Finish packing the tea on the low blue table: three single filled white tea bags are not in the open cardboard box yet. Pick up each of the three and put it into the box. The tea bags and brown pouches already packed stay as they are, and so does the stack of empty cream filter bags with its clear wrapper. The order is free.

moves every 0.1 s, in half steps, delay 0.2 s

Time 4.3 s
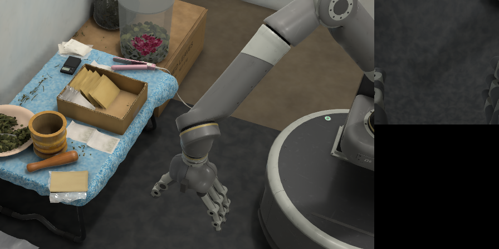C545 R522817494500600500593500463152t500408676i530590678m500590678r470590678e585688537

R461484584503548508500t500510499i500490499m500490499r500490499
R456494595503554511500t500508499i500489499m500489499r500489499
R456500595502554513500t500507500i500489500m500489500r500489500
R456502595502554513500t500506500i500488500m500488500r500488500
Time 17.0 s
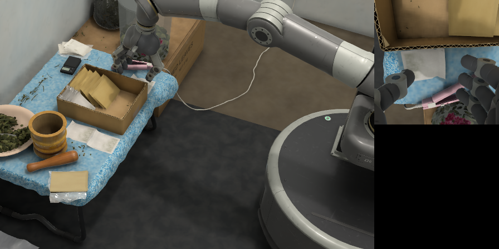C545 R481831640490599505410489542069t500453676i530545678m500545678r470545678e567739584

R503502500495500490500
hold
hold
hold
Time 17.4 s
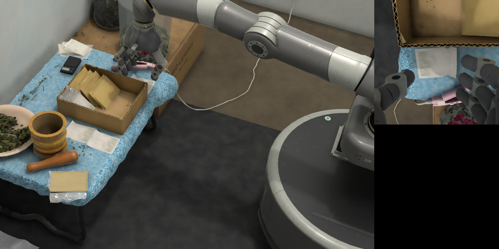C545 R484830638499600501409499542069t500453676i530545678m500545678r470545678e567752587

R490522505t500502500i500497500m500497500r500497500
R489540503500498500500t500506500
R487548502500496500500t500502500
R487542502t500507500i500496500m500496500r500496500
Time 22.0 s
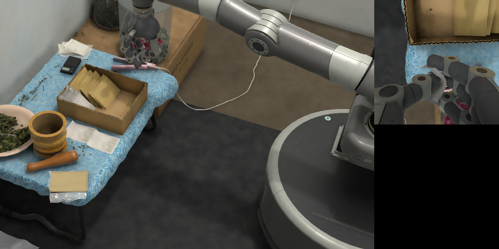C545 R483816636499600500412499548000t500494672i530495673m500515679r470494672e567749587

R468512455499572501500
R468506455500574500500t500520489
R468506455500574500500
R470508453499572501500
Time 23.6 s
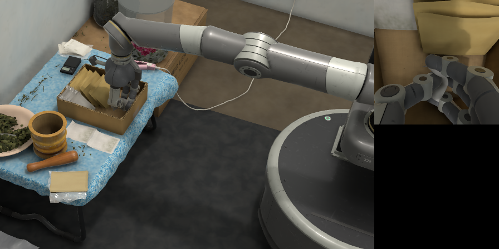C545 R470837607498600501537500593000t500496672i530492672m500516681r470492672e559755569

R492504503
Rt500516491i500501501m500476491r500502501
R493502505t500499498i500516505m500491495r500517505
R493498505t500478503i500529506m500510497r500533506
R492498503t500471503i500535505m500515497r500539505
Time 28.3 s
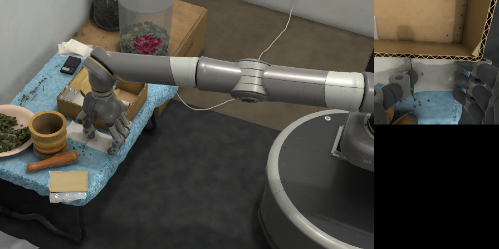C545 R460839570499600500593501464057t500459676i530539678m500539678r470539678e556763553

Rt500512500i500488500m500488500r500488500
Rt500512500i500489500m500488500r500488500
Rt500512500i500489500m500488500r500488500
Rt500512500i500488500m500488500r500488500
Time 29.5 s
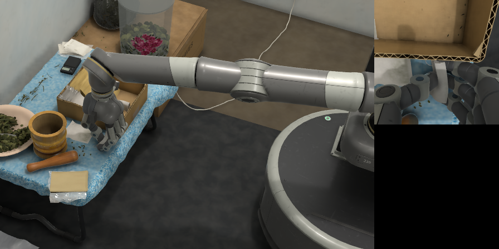C545 R460840570499600500593501464000t500492671i530508674m500514676r470507674e556762552

R489504503t500517491
R489504503t500518491i500493498m500487496r500494498
R489504503t500518490i500492497m500486495r500493497
R489500503
R489490503t500518490
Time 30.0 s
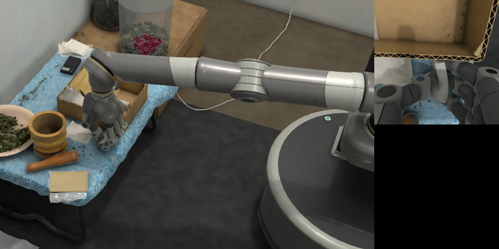C545 R460840570499600500593501464000t500493672i530508675m500515676r470505674e556763553

R489474503m500485495
R489452503t500519490i500492497
R489422503r500493497
R486390503t500520489i500490496m500484494r500492497
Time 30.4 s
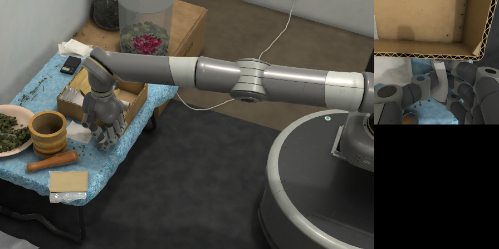C545 R460839570499600500593501463000t500492672i530508676m500514677r470505675e556762553

R486364503t500522487i500488494m500481492r500490495
R497492500500500503500t500522488i500484492m500477490r500487494
Ri500476489m500469488r500482492
Rt500510496m500468488
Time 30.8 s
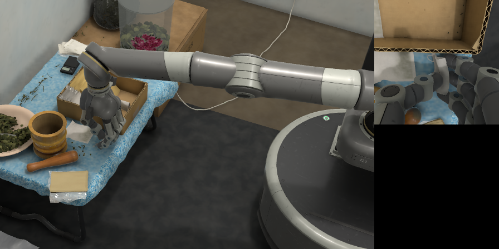C545 R458836570501600499593499463002t500502668i530520682m500527683r470513679e555756550

R502502504i500478490
Rt500514494r500486492
R499502504
R496504504
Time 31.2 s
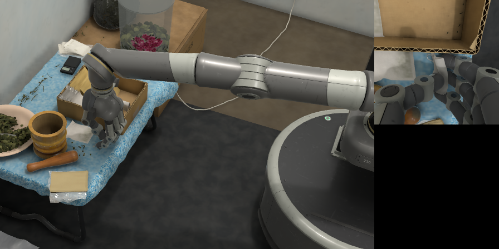C545 R459836569498600500593502463000t500499669i530515681m500522682r470507679e555757550

R494504503500500497500
R493504505
R489504506500500500500
R486504509
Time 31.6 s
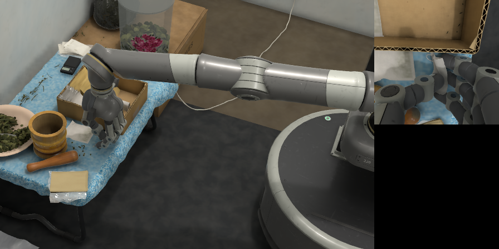C545 R459836569498600500593502463000t500500669i530514680m500521682r470506677e556760552

R481506512501500501500
R478506515502500504500e497486497
R475506518503498506500
R472506518503498506500r500494498
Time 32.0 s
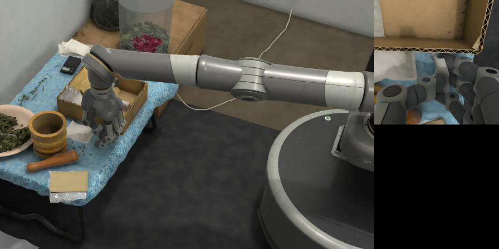C545 R458837569497600500593503462000t500504667i530515680m500523682r470503675e556763554

R471504520503498506500e500492506
R473502521505498507500t500506497
R474502519i500478491m500466488
hold
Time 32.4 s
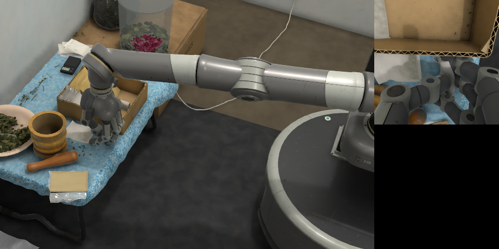C545 R457837571494600500592505462000t500509665i530516680m500528682r470495672e556763554

Rr500499500
Rt500504498
R476500514i500477491
R476496514m500464488
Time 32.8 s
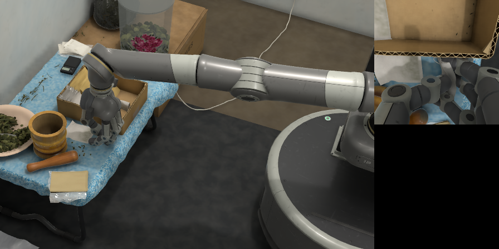C545 R456838571494600500592506461000t500510665i530516680m500529682r470494672e556763554

R476494514t500505497
R476490514r500499500
R476486514t500505497i500477490m500463487
R478484512
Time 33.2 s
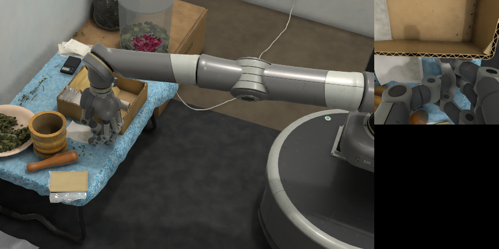C545 R456837571494600500592506461000t500511665i530515680m500529683r470494672e556763555

R476480511m500462487
R476476511r500499500
R478476509t500504499i500477491m500460487r500498500
R478476509
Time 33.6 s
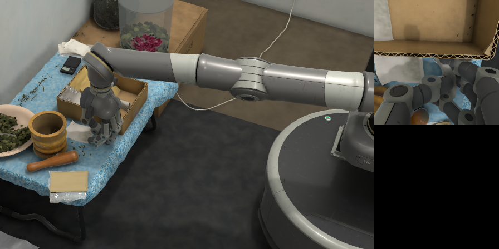C545 R456837572494600500592506461000t500513664i530514680m500530683r470493672e556763555

Rm500459486e498472493
Ri500477490r500498499
R479478508503496503500t500505497m500458485
hold
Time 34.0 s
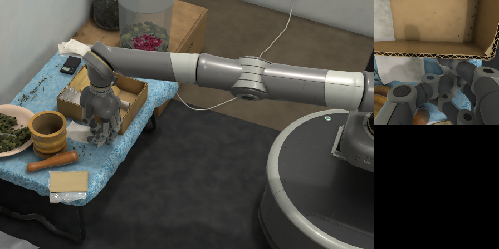C545 R456837572493600500592506461000t500513666i530510680m500531684r470491672e556763555

R479480505
hold
R483482504t500504497i500486493m500463488r500501501e497470489
R492488500501498499500t500490503i500503498m500474491r500516505e495466485
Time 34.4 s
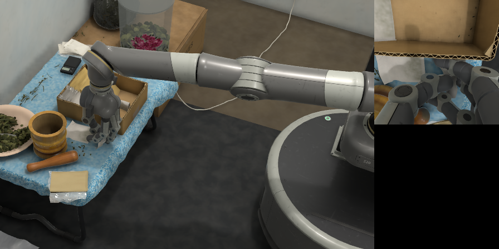C545 R456836572493600500592506462000t500513666i530504677m500532684r470490671e556763555

R498494496501498496500t500465509i500523502m500497494r500533507e497474486
R503498494501498493500t500453509i500543504m500511494r500548506e498478485
R505500494500500492500t500453506i500541503m500516494r500544504
R506510497t500469503i500524500m500515496r500544504
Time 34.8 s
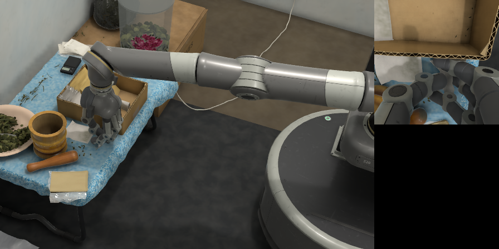C545 R457836571495600501593505463009t500497672i530510676m500529682r470501673e556761554

R503516503500500494500t500483499i500510500m500507499r500540503
R494504497500498497500i500502500m500501501r500517501
Rr500499500
R490504502r500491501
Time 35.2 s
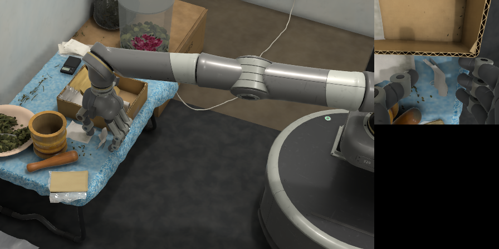C545 R460836570498600500593502463062t500458677i530542678m500543677r470549677e556760552

Rr500491500
hold
hold
hold
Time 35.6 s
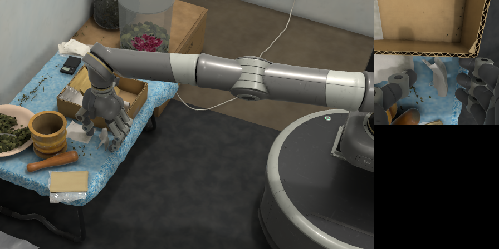C545 R460836570499600500593501463062t500457676i530542678m500542678r470543678e556761553

R490494502
R490484502
R492476500500500497500
R493474502
R490472502
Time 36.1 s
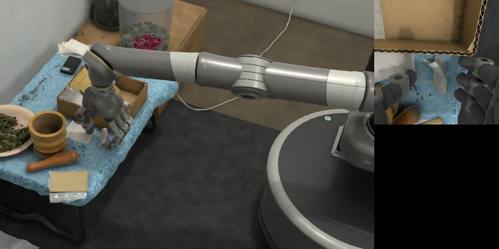C545 R460834570499600500593501463062t500457676i530542678m500542678r470542678e556759552

R490474499
R492488500500500497500
hold
R490506505
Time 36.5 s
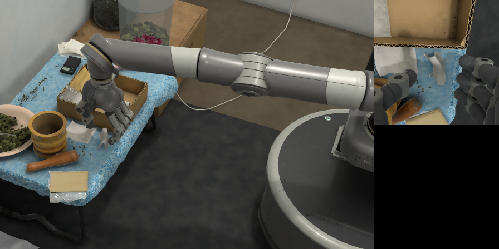C545 R460828570500600500593500463062t500457676i530542678m500542678r470542678e556757553

hold
hold
hold
hold
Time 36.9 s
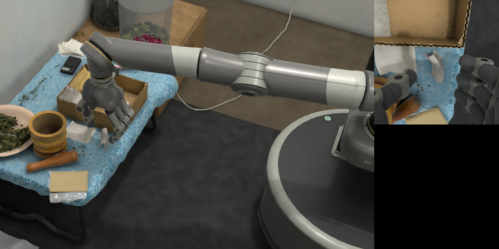C545 R461827570501600500593500463062t500457676i530542678m500542678r470542678e556758554

R489518500
R490534499
R493544496
R493542496
R491536498
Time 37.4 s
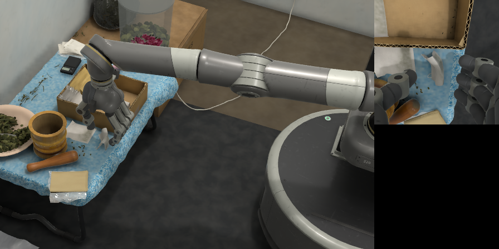C545 R461830570501600500593499463062t500457676i530542678m500542678r470542678e556759553

R493526502
R492514500
hold
hold
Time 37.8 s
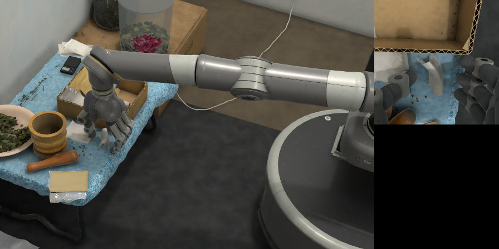C545 R461837569501600500593499463062t500457676i530542678m500542678r470542678e555759550

hold
R493504502499500499500t500505500i500495500m500495500r500495500
hold
R493504502t500505500i500495500m500495500
Rt500506500i500495500m500495500r500495500
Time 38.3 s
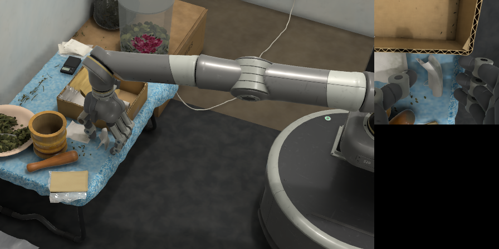C545 R462838569501600500593499463059t500458676i530540678m500540678r470540678e555759550

Rt500506500i500495500m500495500r500495500
Rt500506500i500495500m500495500r500495500
Rt500506500i500495500m500495500r500495500
Rt500506500i500495500m500495500r500495500
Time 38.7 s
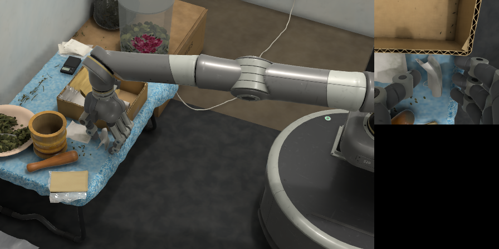C545 R462838568501600500593499463047t500464676i530534678m500534678r470534678e555759550

Rt500506500i500495500m500495500r500495500
Rt500506500i500495500m500495500r500495500
Rt500506500i500495500m500495500r500496500
Rt500506500i500495500m500495500r500496500
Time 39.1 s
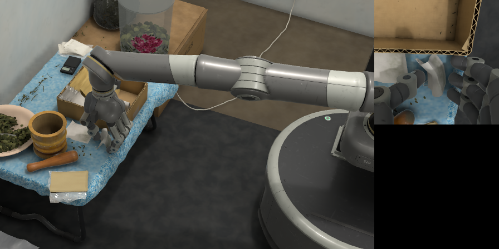C545 R462838568501600500593499463035t500471676i530529678m500529678r470529678e555759550

R494504500t500506500i500495500m500495500r500496500
R499504499t500506500i500495500m500495500r500496500
R504504496t500506500i500495500m500495500r500496500
R508504497500500497500t500506500i500495500m500495500r500496500
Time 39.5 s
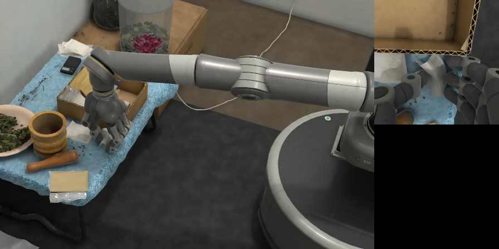C545 R462838568501600500593499463023t500477676i530523678m500523678r470524678e555758550

R511506497t500502499i500495500m500495500r500496500
R513508495i500495500m500495500r500496500
R515510495i500495500m500495500r500496500
R515510495t500507497i500495500m500495500r500496500
